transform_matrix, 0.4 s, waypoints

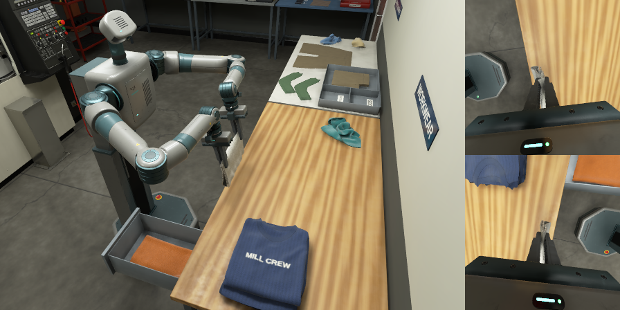R 579 -114 1022, 21 0 -98, -98 0 -21, 9. L 578 113 1022, 21 0 -98, 98 0 21, 11. Base. Camera 975 -1094 1941, -26 73 -63, 95 32 -2
right matrix: 0.004 -0.978 0.210 0.579 -1.000 -0.004 0.001 -0.114 0.000 -0.210 -0.978 1.022; gripper: 0.009
left matrix: -0.004 0.977 0.213 0.578 1.000 0.004 -0.001 0.113 -0.002 0.213 -0.977 1.022; gripper: 0.011
base: 0.000 0.000 0.000

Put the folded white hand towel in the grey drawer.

right matrix: 0.004 -0.978 0.208 0.579 -1.000 -0.004 0.000 -0.113 0.000 -0.208 -0.978 1.022; gripper: 0.007
left matrix: -0.003 0.977 0.212 0.578 1.000 0.004 0.000 0.114 -0.001 0.212 -0.977 1.022; gripper: 0.007
base: 0.000 0.000 -0.054
